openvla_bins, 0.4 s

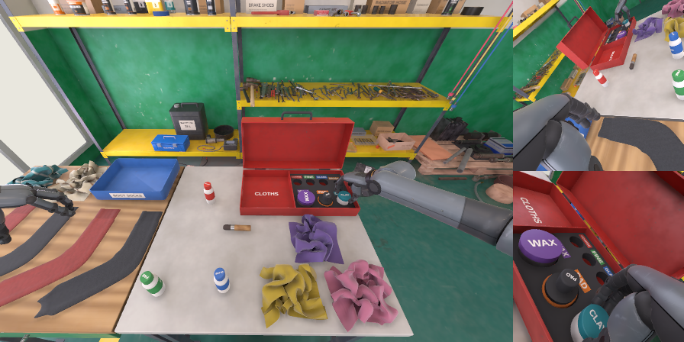R 352 94 758, 0 73 68, -42 -62 67, 41, tips 16 18 123, 26 76 125, 6 76 125, -14 43 56. L -530 127 465, -1 74 67, -72 46 -52, 96, tips 17 13 122, 29 -106 123, 6 -107 125, -18 -107 121. Base. Head 0 42. Camera 1462, 0 -74 -67

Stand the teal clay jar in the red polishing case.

128 128 128 128 128 128 139 129 122 128 128 133 128 128 133 128 128 127 131 128 128 128 128 128 128 255 128 128 128 128 128 128 128 128 128 128 128 128 128 128 128 128 128
